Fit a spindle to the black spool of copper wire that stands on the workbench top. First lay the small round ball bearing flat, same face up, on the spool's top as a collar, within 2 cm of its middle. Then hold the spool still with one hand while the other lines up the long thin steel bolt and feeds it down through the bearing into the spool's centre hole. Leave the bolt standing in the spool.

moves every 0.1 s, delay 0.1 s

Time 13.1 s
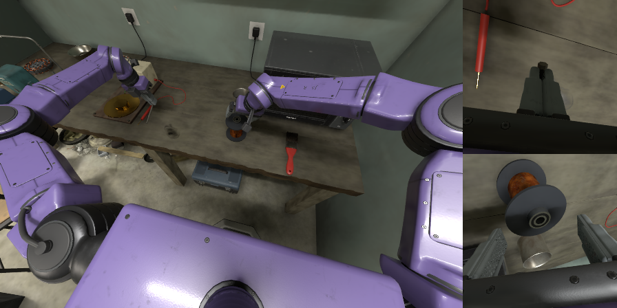C559 R509618363472587541405470500094e581542285 L412623392521596518597483481005e388564300

R507501496488518515500 L534460489515516484500
R506503497488518515500 L534463489516516484500
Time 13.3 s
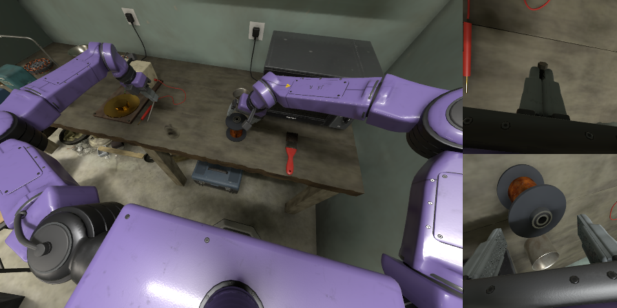C559 R510618362469587539408463511094e583543285 L417617390530592524593477471005e384564296

R507503498488518515500 L534466489516516484500
R507503498488518515500 L534469488516516485500
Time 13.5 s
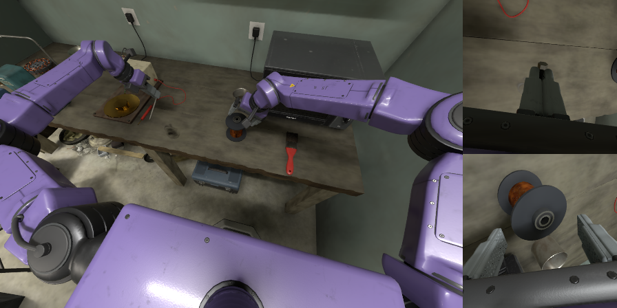C559 R511618361466587536413456523094e586544285 L422611388540587528588472461005e381565292

R507502497488518515500 L534471488516516485500
R507502497488518515500 L534474488515516485500
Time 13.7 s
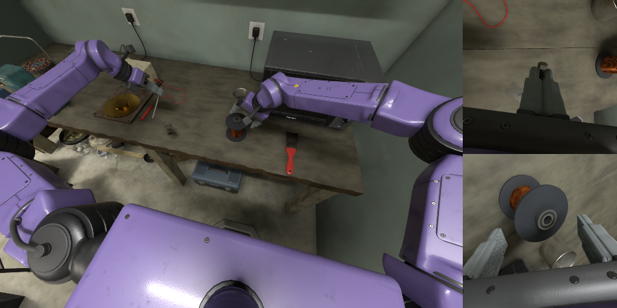C559 R512619361462586534419452534094e588546284 L428607387549581532582469452005e379566289

R507503497488517514500 L534475487515516484500
R506503498488517514500e512508497 L533478487515516484500
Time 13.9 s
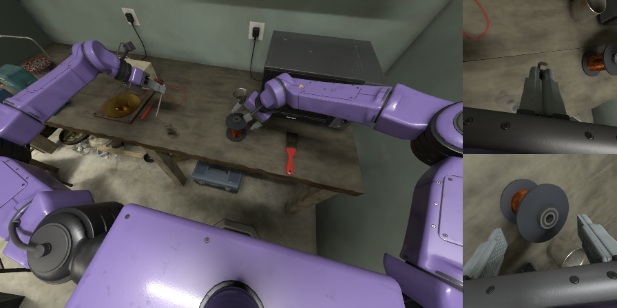C559 R513619360459585532427448545094e590548284 L433602385558574533575467442005e378567286

R506502498488517514500 L533481487516516484500
R506502498488518515500 L533483486516516484500
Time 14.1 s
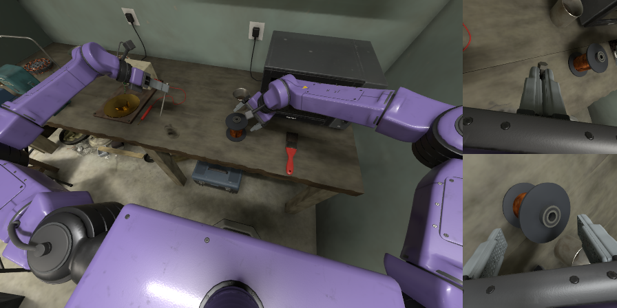C559 R514619360455584531436446554094e592550284 L438599383567566534567466433005e377568285

R507502498488518515500 L533485486516515485500
R507502498488518515500 L532485486516515485500
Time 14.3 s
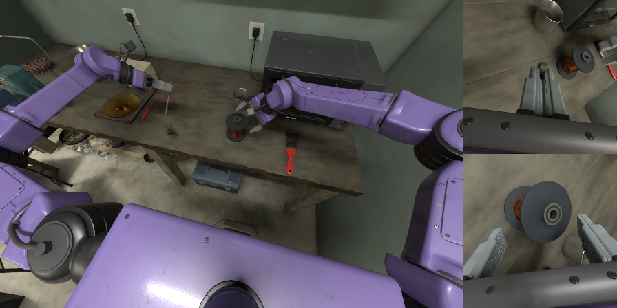C559 R515620360452582530446445564094e594551283 L443597381575558533558467425005e376568283

R507502498488518515500 L532486486516515485500
R507502499488518515500 L531487485515516484500
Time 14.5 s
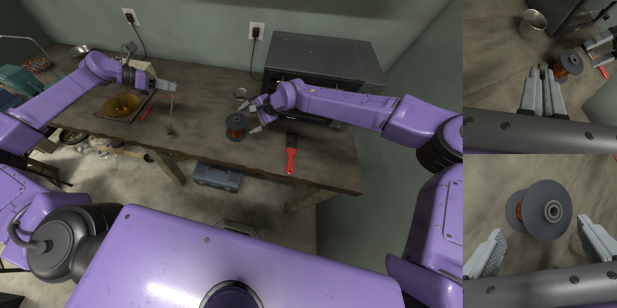C559 R516620360448580529457446572094e597552282 L448594378582549531549470418005e376569282

R506501499488518515500 L531489485515516484500
R507502499488518515500 L531490485515516485500
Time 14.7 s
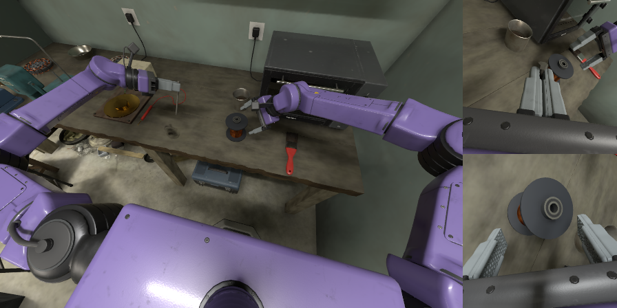C559 R517620359445578530469448579094e599554281 L453593376588539527539473412005e376569282

R507501499488517515500 L531492485516516485500
R507502499488517514500 L531493484516516485500
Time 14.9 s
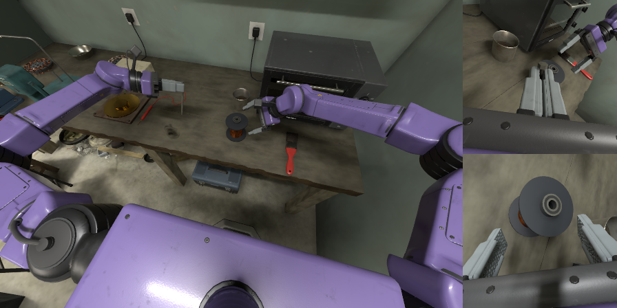C559 R518621359441575530481451585094e601556280 L458591374593530522530478407005e376570283

R507502499488517515500 L531493484516515484500
R506505499488516516500 L529494484515515485500
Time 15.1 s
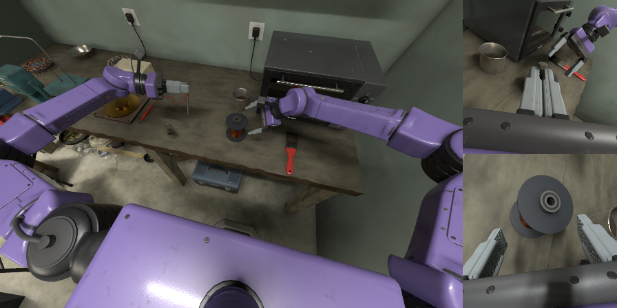C559 R519621359438572531493455589094e603558279 L463590371596521516520484403005e377570285

R505510500488514517500e510514495 L527494484514514486500e509509516
R503516501488511519500e511531495 L522496487512512488500e509509514
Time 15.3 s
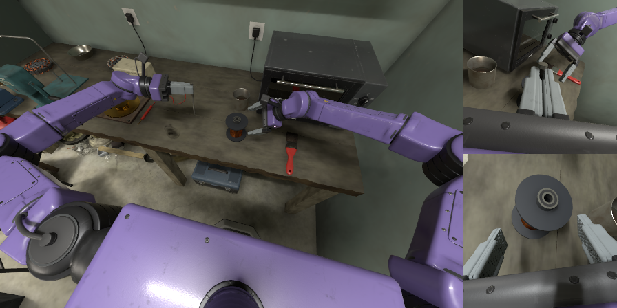C559 R520622359435569532504461592094e605560278 L467589369599512510511491401005e378570287

R501521502488509521500 L516497490509509491500e507511509
R500524503489508522500
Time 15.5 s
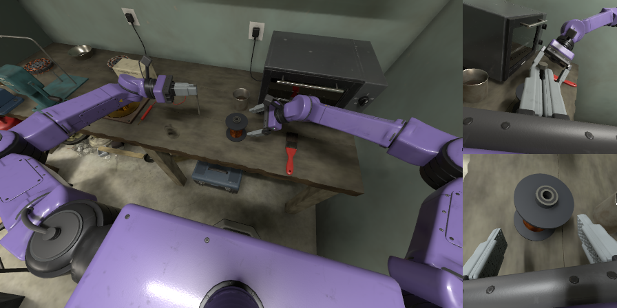C559 R520624359430564532513468594094e607563278 L471588367600505504504497400005e379572290

R500526503489507523500
R500527504490507523500 L502499499
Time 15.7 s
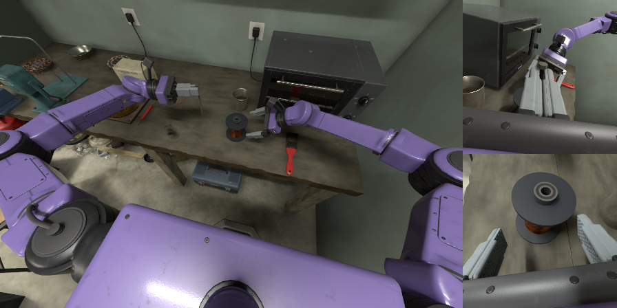C559 R520628360424558531520476595094e608570277 L472588366600502501501499400005e380573291

R500527504490506523500
R496525505491506521500
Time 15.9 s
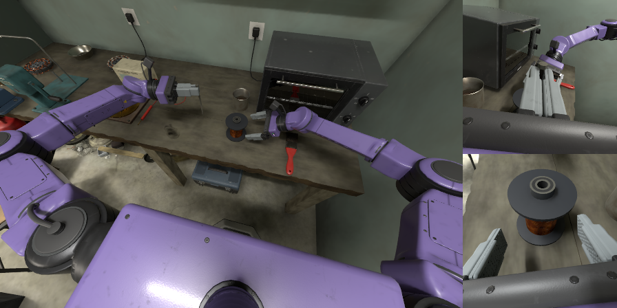C559 R520632360419550530526484595094e609579276 L472588366600502501501500400005e380573291

R491521506492505519500
R481515509494504514500
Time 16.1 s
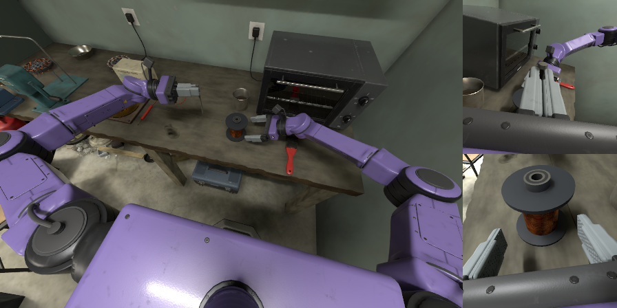C559 R520636361414542531530492595094e608587275 L473588366600502501501500400005e381573291

R472510511e476527507
R465505513e472518513
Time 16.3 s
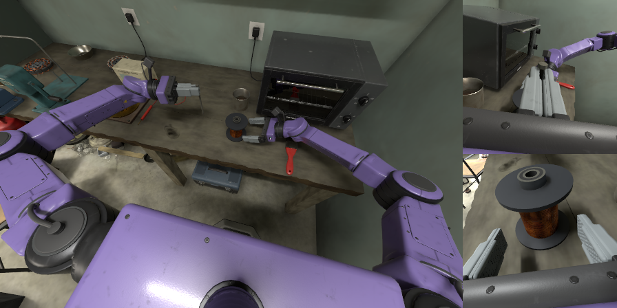C559 R517638362412536531532498595094e605593275 L473588366600502501501500400005e380573291

R463503513e471511515
R468502511e475505513
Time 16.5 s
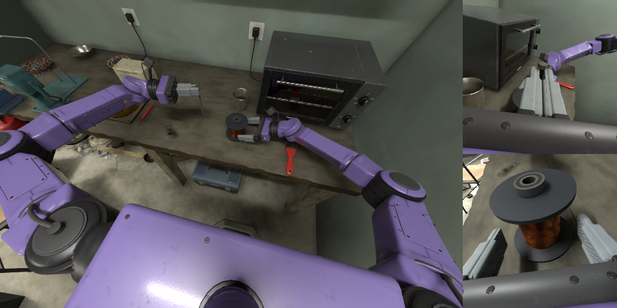C559 R511639365411535531533500594094e601596277 L473588366600502501501500400005e381573291

R476500508e481502511
R486500505e489501506
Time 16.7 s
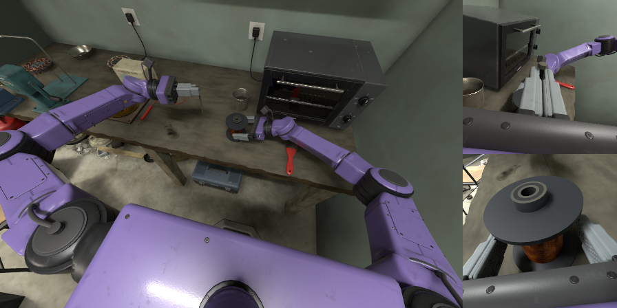C559 R506639366411535531533500594094e597597279 L473588366600502501501500400005e381573291

Re495500503
hold
